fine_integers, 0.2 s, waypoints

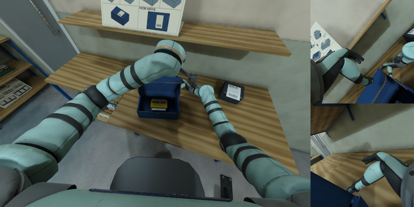R 624 -86 857, 0 93 -38, 100 0 0, 81, tips 13 -10 103, 18 88 105, 3 90 105. L 511 -76 1075, 32 -11 -94, -88 32 -34, 57, tips 12 -5 104, 18 -74 106, 3 -75 105. Base. Head 3 49. Camera 132 3 1364, 56 4 -83, 6 -100 -1
62371,-8577,85739,-14837,-14907,-10012,8060,1264,-1030,10331,1781,8757,10477,338,8972,10500,51098,-7580,107466,-16714,23810,-4191,5713,1214,-465,10427,1758,-7425,10560,335,-7453,10501,0,0,0,556,8554

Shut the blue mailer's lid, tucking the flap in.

62308,-8570,85754,-14841,-14914,-10008,8060,1265,-1044,10326,1781,8921,10463,344,8993,10496,51097,-7540,107284,-16723,23760,-4234,5738,1221,-471,10428,1760,-7422,10562,338,-7438,10499,50,-82,3,633,8582
